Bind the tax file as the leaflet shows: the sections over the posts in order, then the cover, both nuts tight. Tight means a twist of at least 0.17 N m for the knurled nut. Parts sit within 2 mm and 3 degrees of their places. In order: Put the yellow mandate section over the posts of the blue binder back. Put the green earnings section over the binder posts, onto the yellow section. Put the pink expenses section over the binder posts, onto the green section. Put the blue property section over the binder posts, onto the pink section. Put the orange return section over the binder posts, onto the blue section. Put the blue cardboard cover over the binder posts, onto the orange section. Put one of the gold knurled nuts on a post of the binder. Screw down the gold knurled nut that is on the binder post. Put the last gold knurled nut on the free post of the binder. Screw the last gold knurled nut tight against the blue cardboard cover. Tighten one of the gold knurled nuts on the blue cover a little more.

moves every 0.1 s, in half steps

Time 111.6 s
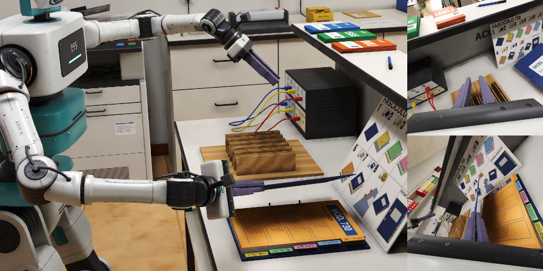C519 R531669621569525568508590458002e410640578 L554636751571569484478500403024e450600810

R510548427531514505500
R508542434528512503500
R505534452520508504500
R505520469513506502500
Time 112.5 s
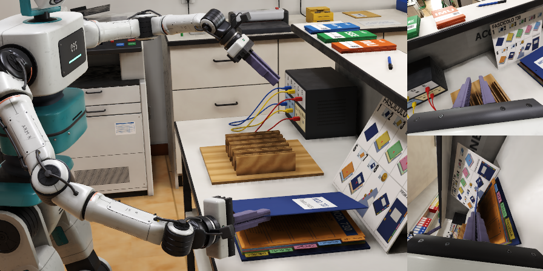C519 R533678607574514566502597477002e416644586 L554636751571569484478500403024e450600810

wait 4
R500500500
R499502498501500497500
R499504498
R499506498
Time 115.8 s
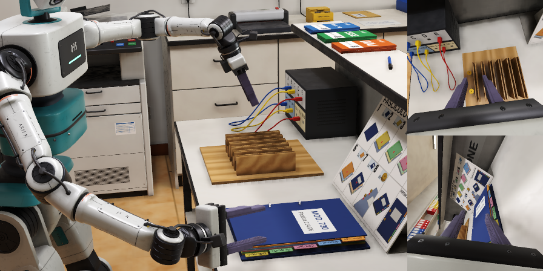C519 R529677594576517563499597475061e413642581 L537657769536593510517503402045e452600808

R472472511492508509500 L495512504496480501500
R465470520491510511500 L493510504495480504500
R460468526490510514500 L493510504495480504500
R454462532488512515500 L491514505495476504500
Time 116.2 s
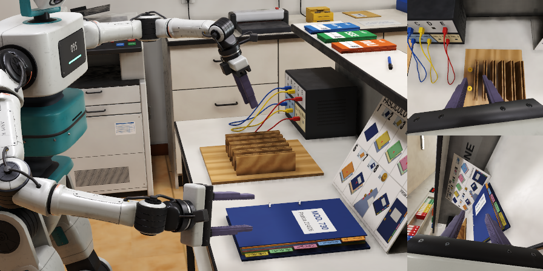C519 R522670597578528555488594469061e396636570 L535660770533594512532500405045e453601807

R445458539485514518500 L492516507493470504500
R445460539487514519500 L492514507493472504500
R456468531490512516500 L493512504495480504500
R466476524493508511500 L494510502496484501500
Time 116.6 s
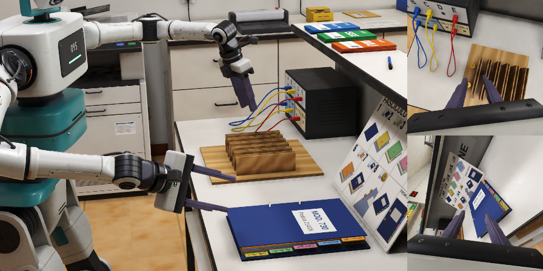C519 R510663605579544543472588461061e386614559 L533663772527595513550497413045e454602806

R471478520495506510500 L494508502496484501500
R469480521496508512500 L495508504497486503500
R464476525492510513500 L495510504497482503500
R453468530489512516500 L491514505495476504500
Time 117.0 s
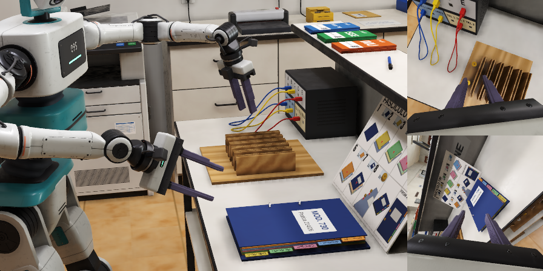C519 R503658610578552535463583459061e383605557 L532665772524596514561496421045e454603806

R449462530487516517500 L490516508493472504500
R456468525488514515500 L490518508491468505500
R466476519491510511500 L489520506491464505500
R482486510496506508500 L489520506491464505500e503502497
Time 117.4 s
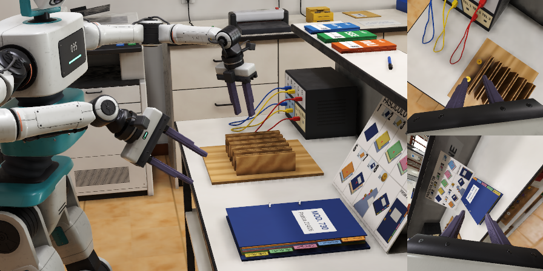C519 R493650615574563522450574456061e381602557 L530669774517598513579494438045e454605805

R493494504499502504500 L487520504491464505500e500500500
L487518506491464505500
L487520506491464505500
L489520506491464505500
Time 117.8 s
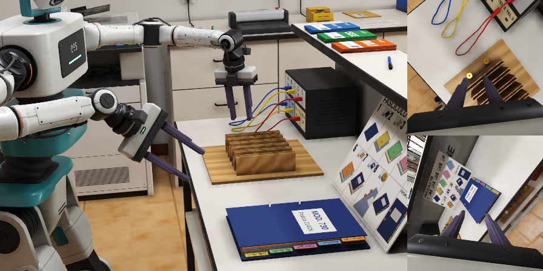C519 R492649615573565521448573456061e382602557 L527674775510599509593494463045e454605805

L489520506492464507500
L489520504492464507500
L489520504491464505500
L489518506493466504500
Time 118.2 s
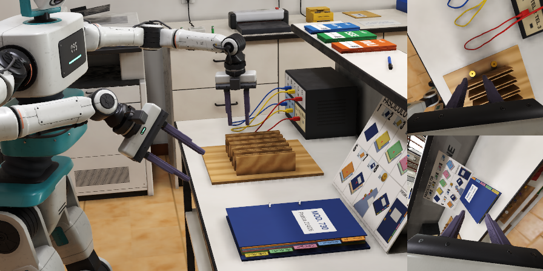C519 R492650615573565521448573456061e382602557 L525678776504600505600497491045e454608805

L489516506493468504500
L491514505493474504500
L495510504495482504500
L498504501498492501500
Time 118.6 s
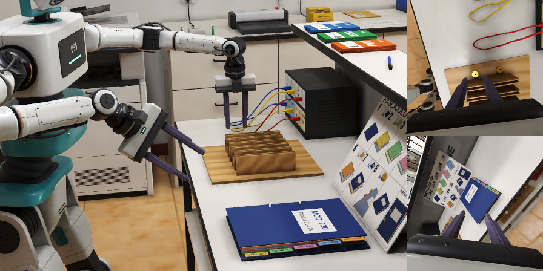C519 R492650616573565521448573456061e382602557 L523681777500600500599500511045e453609805

L499502498500498500500
hold
L500500500500500500500
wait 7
R500502500
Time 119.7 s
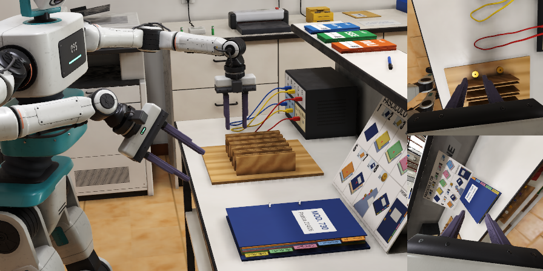C519 R492650616573565521448573456061e382602557 L523681777500600500599500512045e453609805

hold
hold
L500502500
L500510500
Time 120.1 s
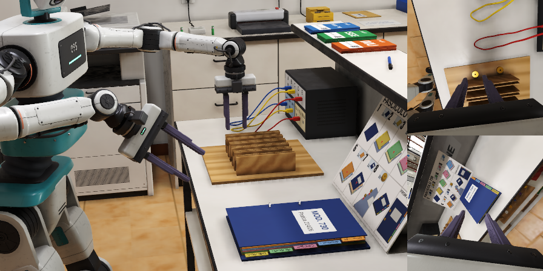C519 R492650615573565521448573456061e382602557 L523682777500600500599500512045e453609805

L500522500
L501540502
L499554503
L500556500
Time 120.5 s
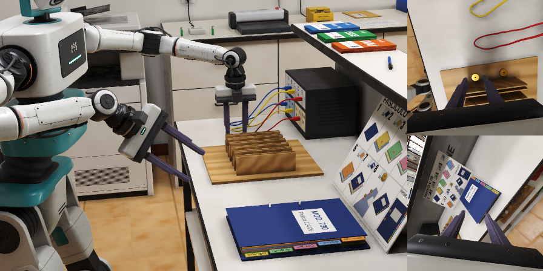C519 R492650616573565521448573456061e382602557 L523691777500600500599500512045e453612804

L501548502
L500532500
L500518500
L500508500
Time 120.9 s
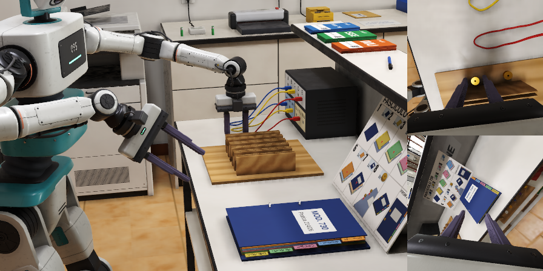C519 R492650616573565521448573456061e382602557 L523698777500600500599500512045e454615803

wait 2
L500500500500500500460
L500500500500500500460
L500500500500500500460
hold
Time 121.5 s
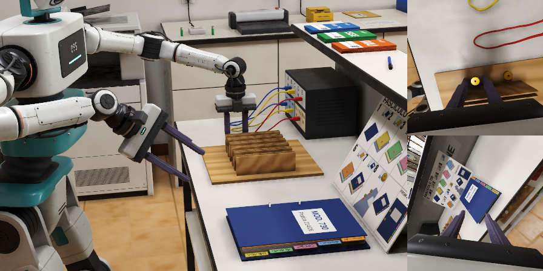C519 R492650616573565521448573456061e382602557 L523698777500600500599500512033e454615803

L500500500500500500468
hold
L500498500
L500492500
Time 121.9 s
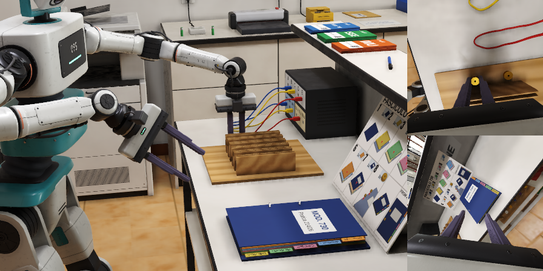C519 R492650616573565521448573456061e382602557 L523697777500600500599500512022e454615803

L500484500
L500464500
L500442500
L500426500
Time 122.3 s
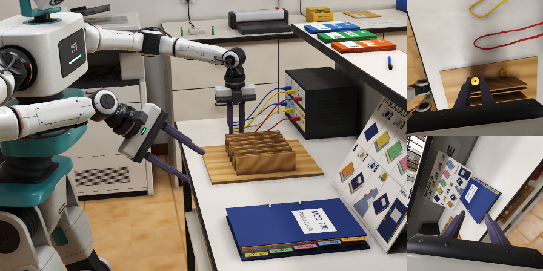C519 R492650616573565521448573456061e382602557 L523688777500600500599500512022e453612804

L500424500
L500440500
L500460500
L500478500
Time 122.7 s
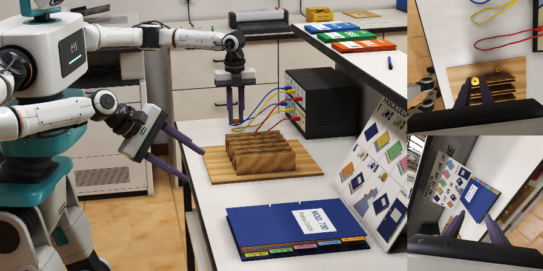C519 R492650616573565521448573456061e382602557 L523676777500600500599500512022e453608806

hold
hold
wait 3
L501502497
hold
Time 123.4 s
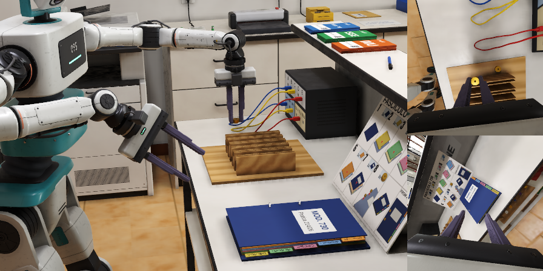C519 R492650616573565521448573456061e382602557 L523676777500600500599500512022e453608806

L500500500
hold
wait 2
B502500493
B505500480
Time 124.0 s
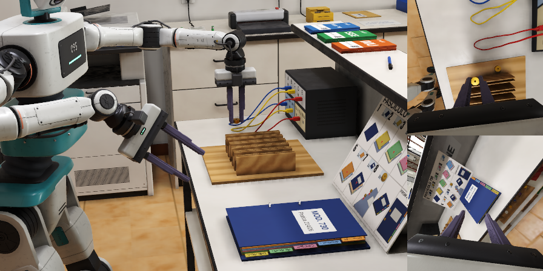C519 R492650615573565521448573456061e381602557 L524676776500600500599500511022e454608805

L501500497 B509500465
R501502497 B513499453
R499502496 L501500497 B516499443
L501500497 B517499435
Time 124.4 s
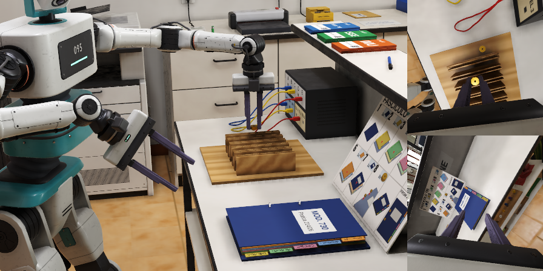C519 R485650598576565510442573464061e367602556 L538676754500600500600500498022e474608792

L501500497 B518499430
B518499428
B518499430
B517499435
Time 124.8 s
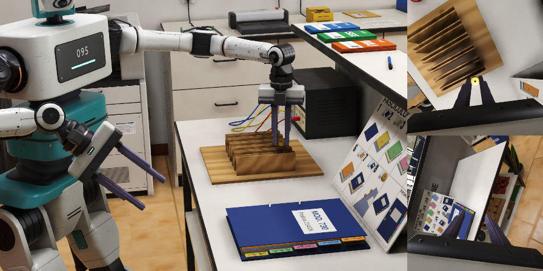C519 R469650575576565494436573477061e345602560 L555676715500600500597500476022e501608766

B516499442
B513499451
B509499463
R501498502 L499498503 B506500477
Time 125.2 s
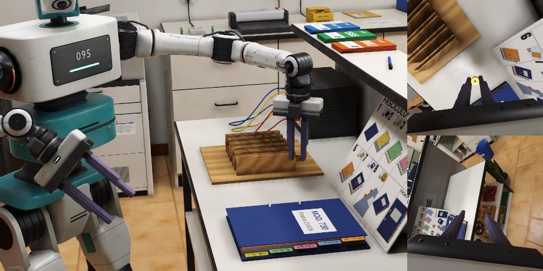C519 R455650561574565482433573488061e330602565 L562676685500600501592500461022e516608745

L499498504
R503498503
hold
R500500500
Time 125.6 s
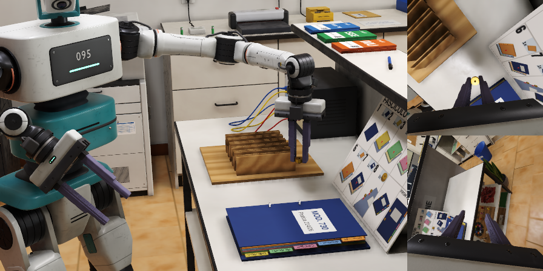C519 R454650560574565481433573488061e329602566 L562676684500600500592500460022e517608743

L500500500
hold
hold
L499500490500496500500
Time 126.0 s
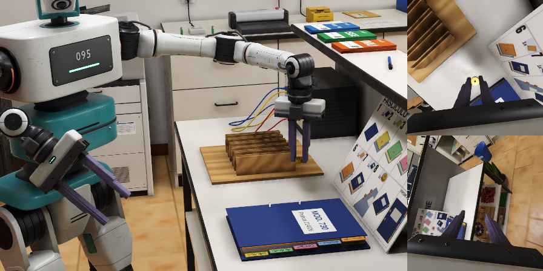C519 R454650560574565481433573488061e329602566 L562676683500600500592500460022e517608743

L497500478500490500500
L495500460500482500500
L495502445500474500500
L491502429500468500500
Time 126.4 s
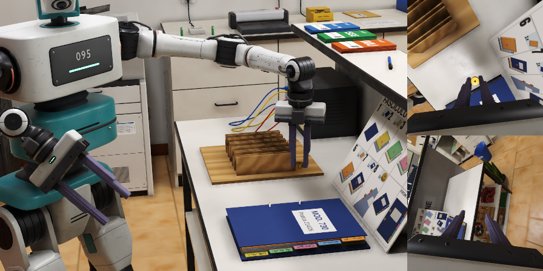C519 R454650560574565481433573488061e329602566 L561676673499600500597501476022e518608736

L491502421499466498500
L491504421499466498500
L491504427500468500500
L492502444500474500500
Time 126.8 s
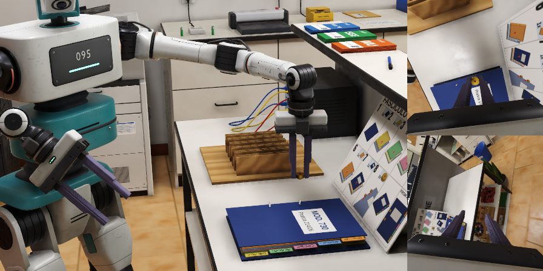C519 R454650560574565481433573488061e329602566 L559677657499600500600501501022e518609720

L496500461499482498500
L499500479497490499500
L499500492
hold
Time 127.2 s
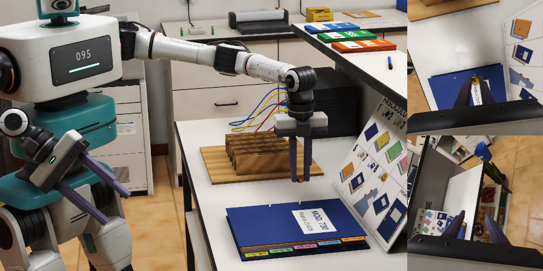C519 R454650560574565481433573488061e329602566 L558677653500600500600500507022e517609716

L500500500500500500500
hold
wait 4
L500506500
L500516500
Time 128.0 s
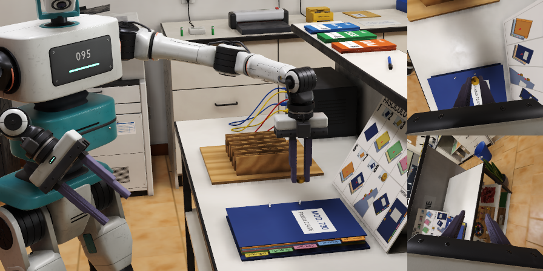C519 R454650560574565481433573488061e329602566 L559678653500600500600500507022e517610716

L498528501
L498538501
L500542500
L500538500
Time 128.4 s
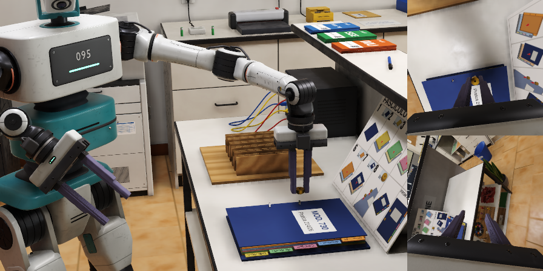C519 R454650560574565481433573488061e329602566 L558686653500600500600500508022e516613715

L500528500
L500520500
L500516500
L500516500
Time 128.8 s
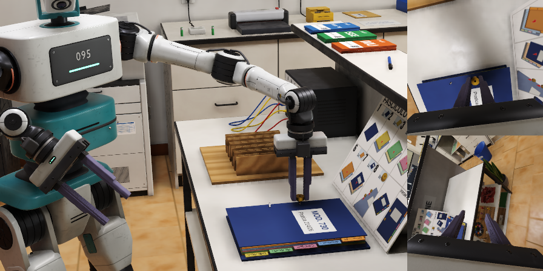C519 R454650560574565481433573488061e329602566 L558691653500600500600500508022e516615714

L500512500
L500508500
L500504500
L500502500500504500500
